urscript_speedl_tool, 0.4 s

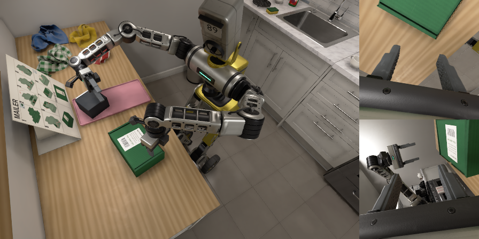R -309 650 576, 63 16 -76, -10 99 12, 60. L -41 671 340, 0 100 0, 57 0 82, 60. Base. Camera 864, 6 81 58, 100 -7 0

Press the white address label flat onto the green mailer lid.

halt
